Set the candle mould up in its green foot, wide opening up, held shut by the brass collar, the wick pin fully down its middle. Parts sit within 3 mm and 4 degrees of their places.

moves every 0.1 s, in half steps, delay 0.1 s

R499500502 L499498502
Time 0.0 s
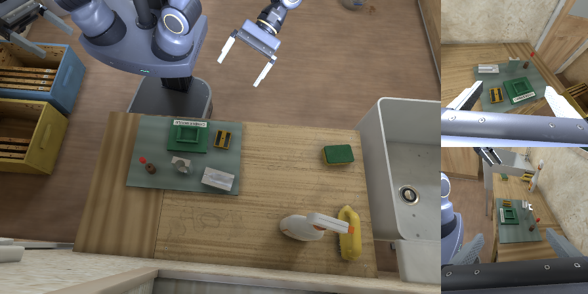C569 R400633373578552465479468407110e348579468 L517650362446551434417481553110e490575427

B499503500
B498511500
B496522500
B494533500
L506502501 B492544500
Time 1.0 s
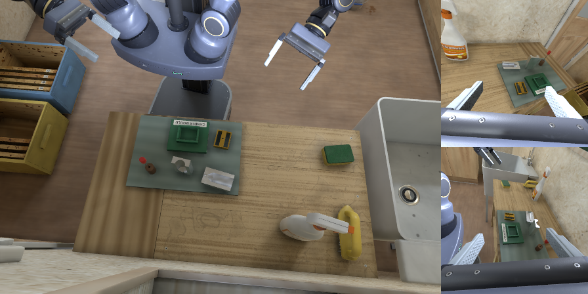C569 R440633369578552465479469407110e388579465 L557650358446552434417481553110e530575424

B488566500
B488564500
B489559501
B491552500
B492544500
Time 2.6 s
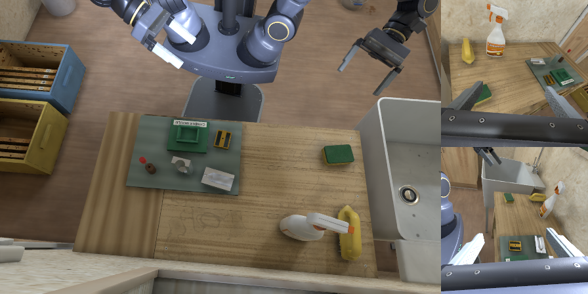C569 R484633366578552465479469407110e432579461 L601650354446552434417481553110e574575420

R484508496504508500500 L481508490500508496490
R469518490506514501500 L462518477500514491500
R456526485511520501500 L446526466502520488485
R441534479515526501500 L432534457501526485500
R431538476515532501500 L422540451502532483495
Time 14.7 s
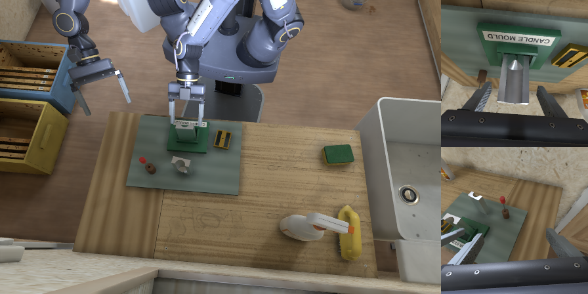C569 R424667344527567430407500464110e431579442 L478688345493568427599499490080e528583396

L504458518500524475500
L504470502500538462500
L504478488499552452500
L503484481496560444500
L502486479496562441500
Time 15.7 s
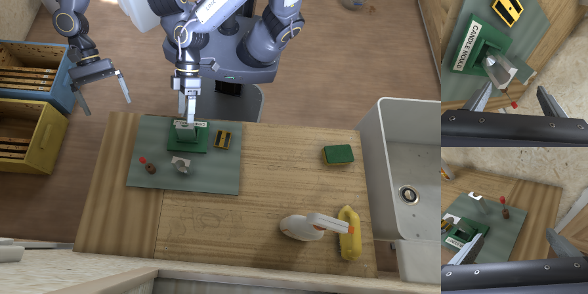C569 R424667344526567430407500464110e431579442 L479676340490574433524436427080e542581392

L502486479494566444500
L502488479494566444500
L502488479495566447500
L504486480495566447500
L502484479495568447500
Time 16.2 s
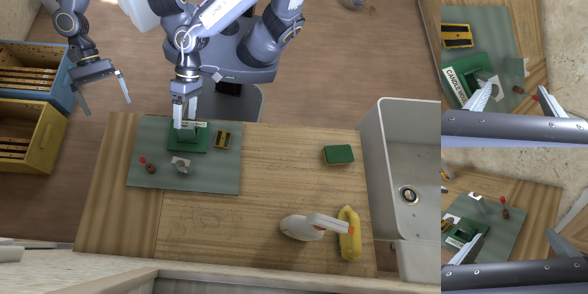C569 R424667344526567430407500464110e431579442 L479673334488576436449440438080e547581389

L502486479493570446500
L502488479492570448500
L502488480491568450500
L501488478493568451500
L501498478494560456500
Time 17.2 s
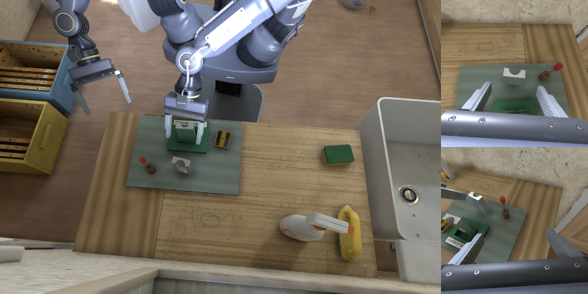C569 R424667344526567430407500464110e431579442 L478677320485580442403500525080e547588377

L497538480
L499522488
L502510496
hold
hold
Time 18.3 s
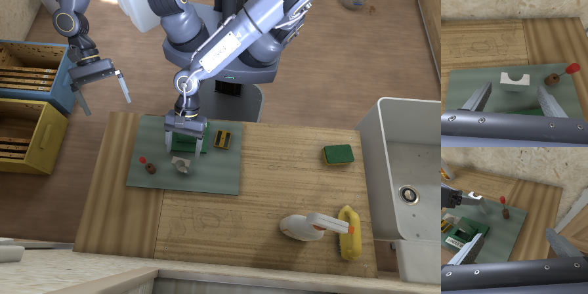C569 R424667344526567430407500464110e431579442 L476689314485580441403500525080e540593371

L496538482502500501500
L498528487
L498516492
L500506496
L503500499
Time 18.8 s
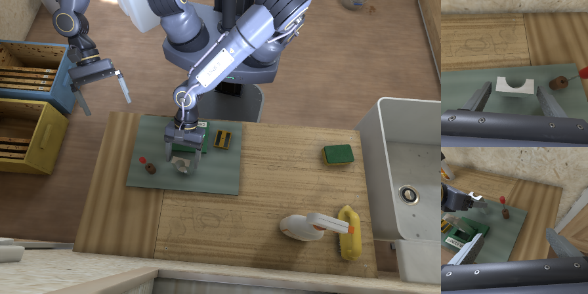C569 R424667344526567430407500464110e431579442 L475696310485580442403500525080e537597368

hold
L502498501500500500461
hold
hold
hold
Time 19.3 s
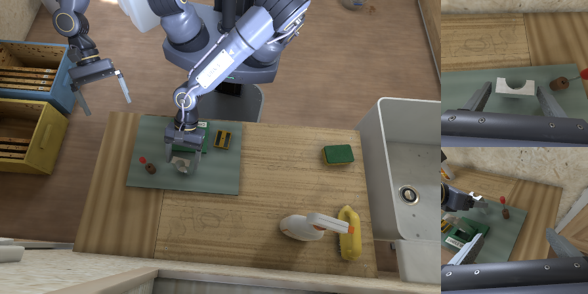C569 R424667344526567430407500464110e431579442 L475696310485580442403500525079e537597368

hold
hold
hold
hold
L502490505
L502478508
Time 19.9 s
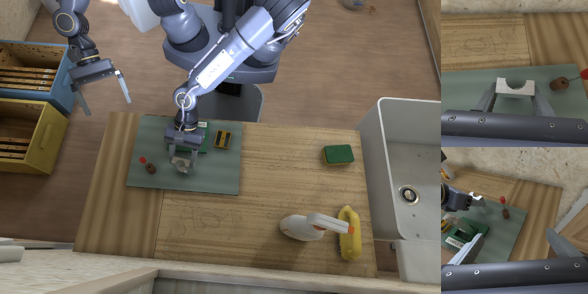C569 R424667344526567430407500464110e431579442 L475696310485580442403500525056e537597368

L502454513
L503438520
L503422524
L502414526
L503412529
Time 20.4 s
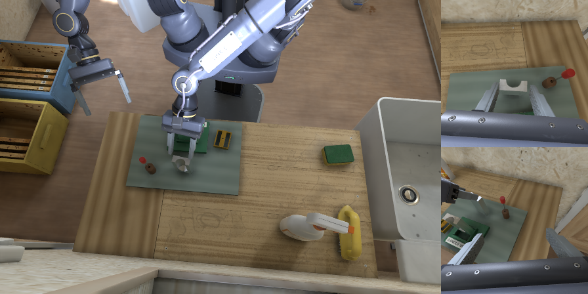C569 R424667344527567430407500464110e431579442 L475680315485580442403500525041e545590374

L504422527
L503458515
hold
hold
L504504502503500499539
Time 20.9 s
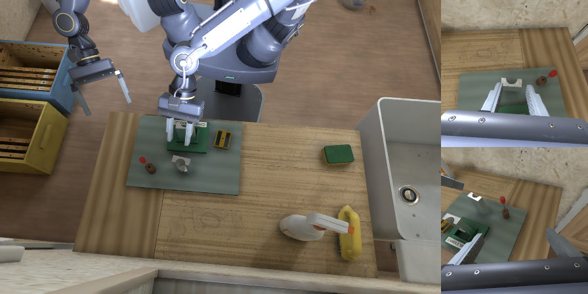C569 R424667344526567431407500464110e431579442 L475670318485580442403500525041e549586378

L505512503507500499500
L506530501511498497500
L505544498513498498500
L505550496511498497500
L504548493508498498500
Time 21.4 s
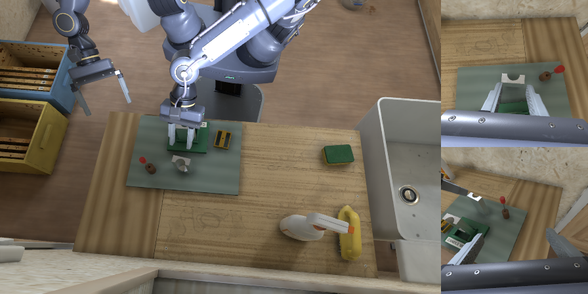C569 R424667344526567430407500464110e431579442 L476678318487585450403500524041e547590374

L501538494505500498500
L501524494
L502510496
hold
hold
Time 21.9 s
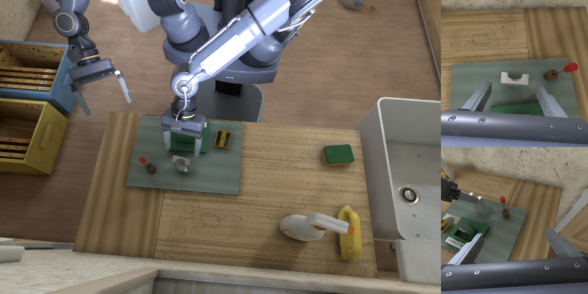C569 R424667344526567430407500464110e431579442 L476684316488587452403500524080e545592371

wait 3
L500504500
L500512496
L499526490
L499536486
L497540485
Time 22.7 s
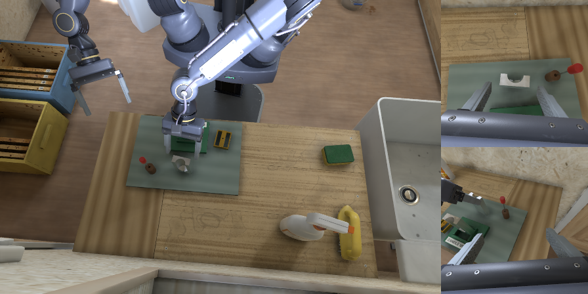C569 R424667344526567430407500464110e431579442 L476689314488587452403500524080e542595368

L497538485
L498528487
L499520493
L501508498
hold
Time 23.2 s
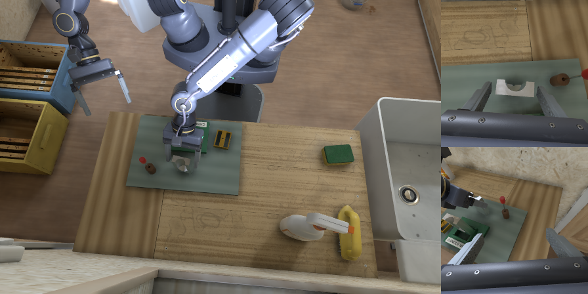C569 R424667344526567430407500464110e431579442 L475697311488587452403500524080e539598365

hold
L502498501500500500461
hold
hold
hold
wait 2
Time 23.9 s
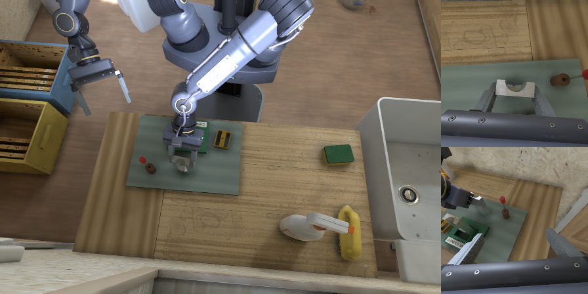C569 R424667344526567430407500464110e431579442 L475696311488587452403500524056e539598365

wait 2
L502490505
L502478508
L502454513
L502436517
L501418523
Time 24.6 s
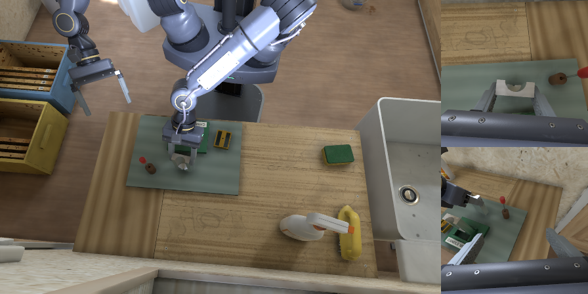C569 R424667344526567430407500464110e431579442 L475691313488587452403500524056e542595368

L502410526
L504408527
L503412531
L505428546499496502500
L507442563499494502500
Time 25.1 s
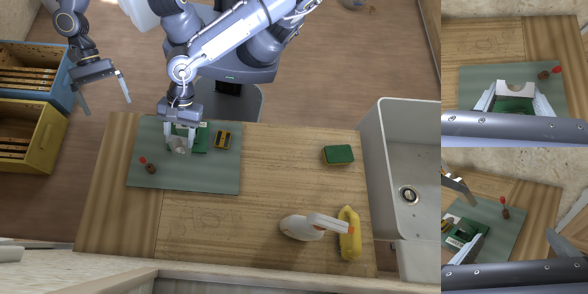C569 R424667344527567430407500464110e431579442 L476668320488587452403500524056e550587378

L509456584500492500500
L510470599500488500500
L510480608500486500500
L509488605500488500500
L508502586500490500500
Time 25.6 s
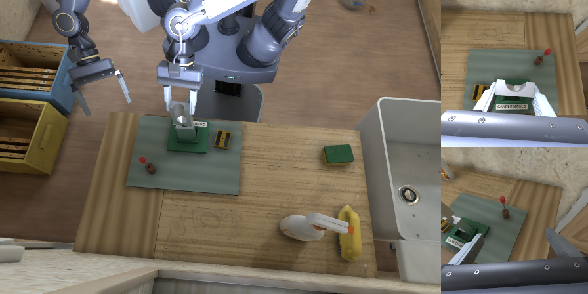C569 R424667344527567430407500464110e431579442 L478660344492587451401500514056e554580390

L506518560500492500500
L505536528501494498500
L503552504
L500564487500498500500
L500566479
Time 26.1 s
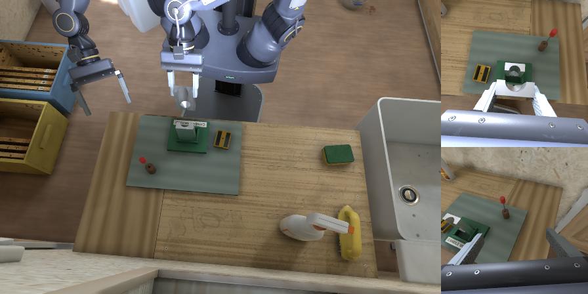C569 R424667344526567430407500464110e431579442 L478669353496587450400500509056e549581389

L500560479
L500548484
L501536489
L503520495
L504506497
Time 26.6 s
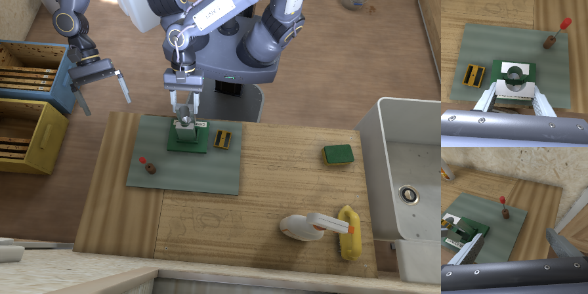C569 R424667344526567430407500464110e431579442 L478682349496587450400500509056e542584384

hold
hold
hold
L501502498
L499506493
L500512487
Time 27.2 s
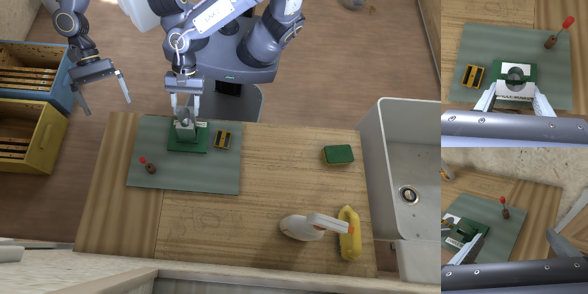C569 R424667344526567430407500464110e431579442 L478684348496587450400500509056e542585384

L500516484
L500518487
L500516491
L502514496
L503514499
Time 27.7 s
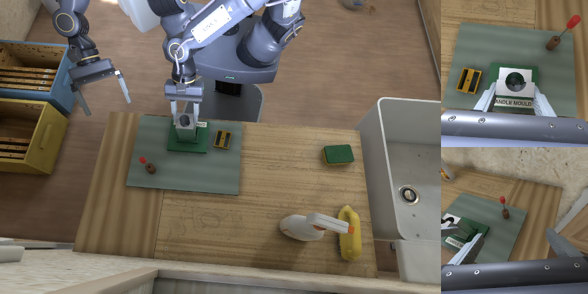C569 R424667344526567430407500464110e431579442 L477688344496587450400500509056e539587381

L502514501
L502514501
L502510501
L502506501
hold
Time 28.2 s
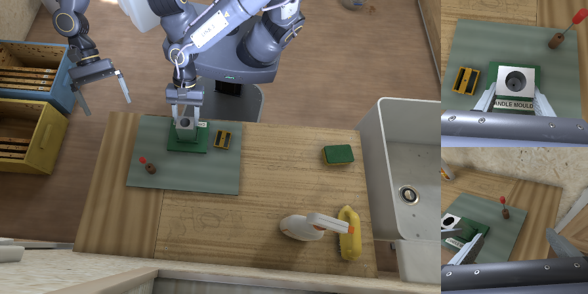C569 R424667344526567430407500464110e431579442 L478692344496587450400500509056e537588380

hold
L502500501500500500524
hold
hold
hold
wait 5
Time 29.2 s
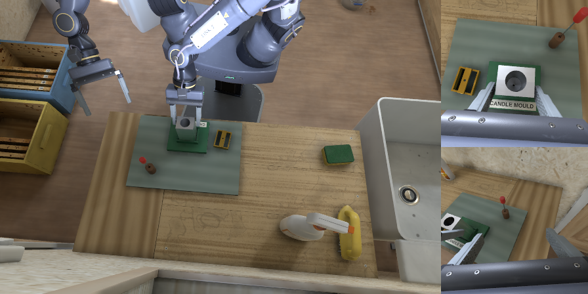C569 R424667344526567430407500464110e431579442 L478693344496587450400500509080e537588380

hold
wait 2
L502492505
L502482508
L503468515
L507454520500500500495
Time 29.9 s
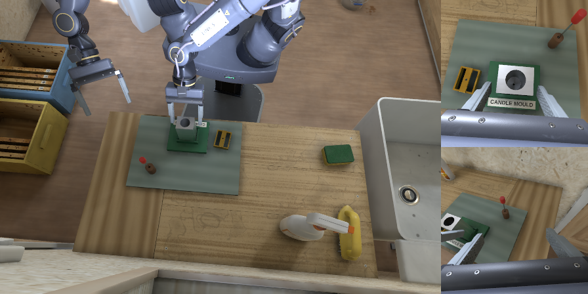C569 R424667344526567430407500464110e431579442 L478689345496587450400500509080e539587381

L519448519500502500500
L537450516499504502485
L561462506497508501500
L582474496497510501500
L595486488497512501500
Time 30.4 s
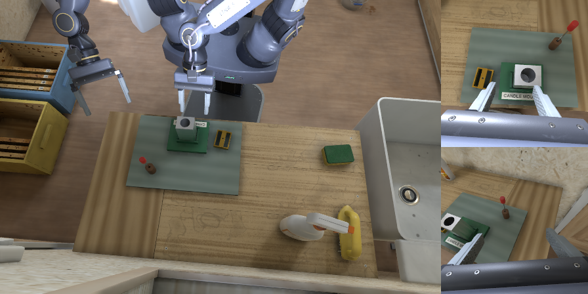C569 R424667344527567430407500464110e431579442 L490679348493586449401500514065e555580389

L599496485497514501500
L585514487497512501500
L566532488498508499500
L537554490498504499500
L515570492
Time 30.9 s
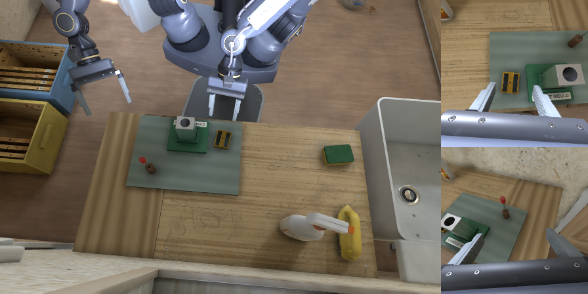C569 R424667344526567430407500464110e431579442 L509685344488585448403500523065e568579393

L505572496
L501564498
L501546498
L500530500
L500512500
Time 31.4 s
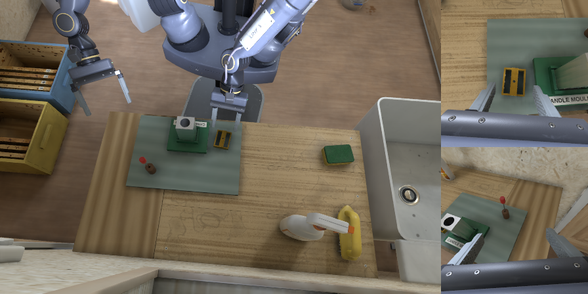C569 R424667344526567430407500464110e431579442 L509699343488585448403500523065e558584382

hold
hold
hold
L501506498
L500514496
L499526488
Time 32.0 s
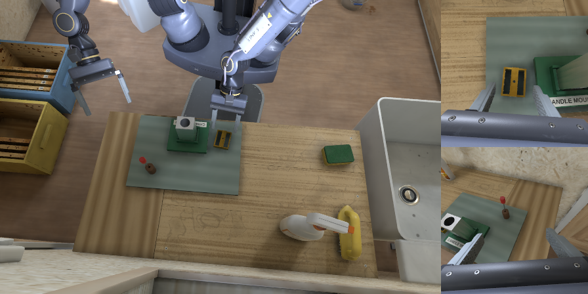C569 R424667344526567430407500464110e431579442 L509701342488585448403500523065e556585380

L497534485
L496540482
L496540482
L498528487
L499516493
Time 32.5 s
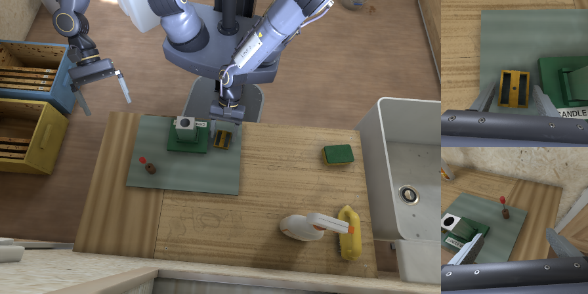C569 R424667344526567430407500464110e431579442 L508711337488585448403500523065e551592370

L501508498
hold
hold
L502498501500500500473
hold
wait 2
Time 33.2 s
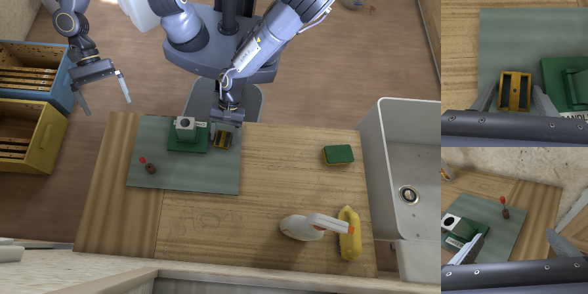C569 R424667344526567430407500464110e431579442 L508712337488585448403500523061e551593369

hold
hold
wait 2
Le493496505
Le473488520
Le459484530
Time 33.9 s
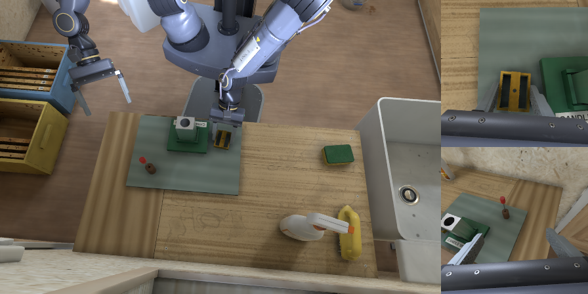C569 R424667344526567430407500464110e431579442 L508712337488585448403500523053e548592371

Le454484534
Le454486534
Le454488534
Le454492534
Le457494534
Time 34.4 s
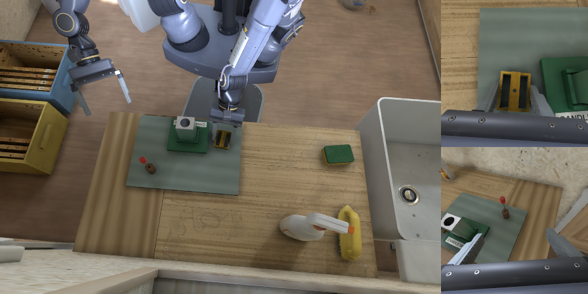C569 R424667344526567430407500464110e431579442 L508712337488585448403500523053e536588380

L499498502e461496531
L499490502e473492529
L497480501e487488532
L497464501e490480552
L495448502
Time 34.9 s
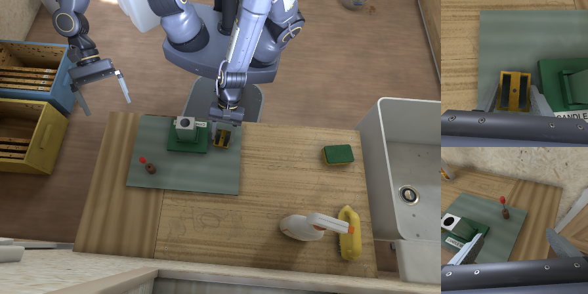C569 R424668344526567431407500464110e431579442 L507708337488585449403500523053e530585390

L490438501
L487432502
L486426501e415516645
L485414499e428528636
L487414500498502499500e455528608
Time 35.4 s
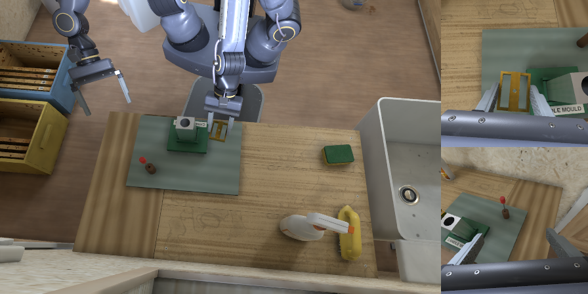C569 R424667344527567430407500464110e431579442 L504690337487585449403500523053e515585423

L486416501501506498500e479520582
L483428502504514497500
L474446502507530495500
L463468505508552493500
L455488507511572492500
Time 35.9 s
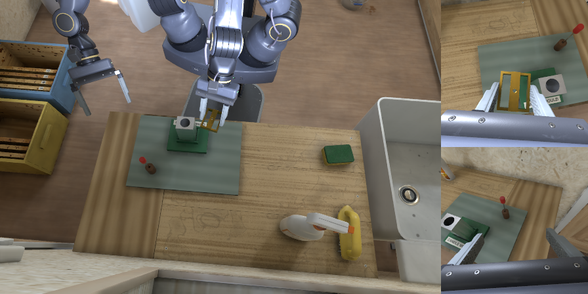C569 R424667344527567430407500464110e431579442 L496674338480588456411502545053e517584431

L451500510511584497500
L447504510509594500500
L446506512503594506500
L449508514499590511500
L455508512497582514500
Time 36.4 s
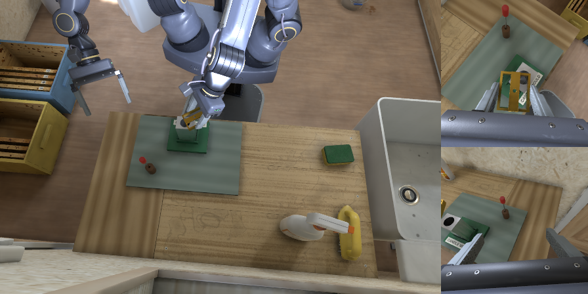C569 R424667344526567430407500464110e431579442 L482676340456589488472499596053e533579407

L463510510496566516500
L476512507497544514500
L487512507498526508500
L495508504
L498504504499504502500
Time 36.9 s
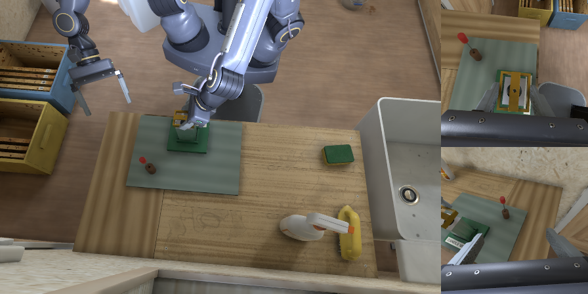C569 R424667344526567430407500464110e431579442 L476679341447585504508500600053e535581395

L502500501
hold
hold
L504502502
L504506502501498498500
L502512501
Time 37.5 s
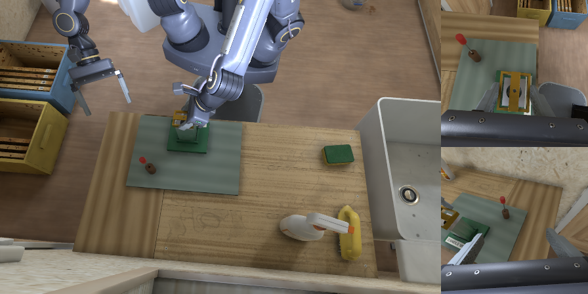C569 R424667344526567430407500464110e431579442 L476679341447584504509501600053e535582394

L502516501
L502516501e486508492
L501514503
L501512503
L502512501
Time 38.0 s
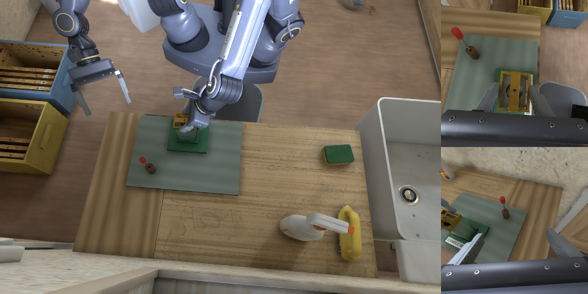C569 R424667344526567430407500464110e431579442 L476684342447585504508500600053e532583393

L502512501
L504512502
L504508502
L502504501
hold
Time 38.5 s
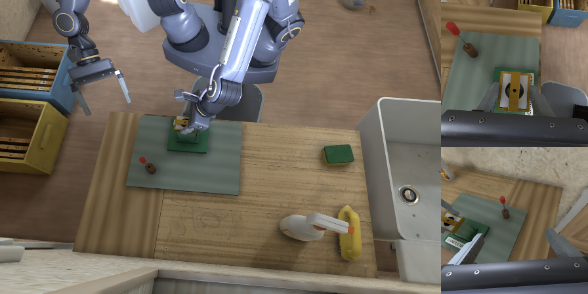C569 R424667344526567430407500464110e431579442 L476687341447585504508500600053e532584391

hold
L502502501500500500525
hold
hold
hold
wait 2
